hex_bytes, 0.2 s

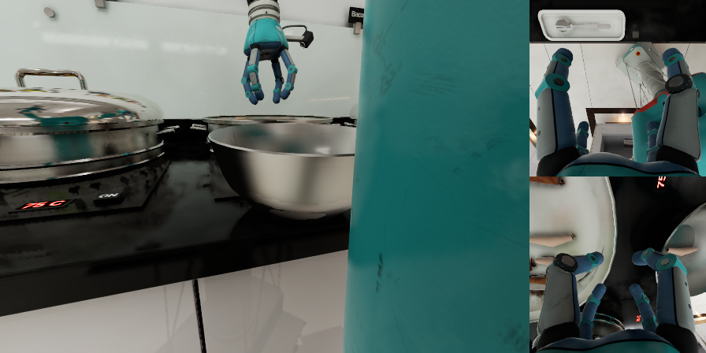R 8 -24 449, 7 99 -13, -50 -8 -86, 51, tips 0 -32 123, 33 0 123, 0 33 123, -33 0 123. L -295 -181 78, 0 100 0, 50 0 87, 126, tips 0 73 123, 73 0 123, 0 -73 123, -73 0 123. Camera 992, 0 31 95, 100 0 0

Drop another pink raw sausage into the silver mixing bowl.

69A6237C085377F808971800800800800800800800800800800800800800800800800800800000800800800800800800800800800800800800
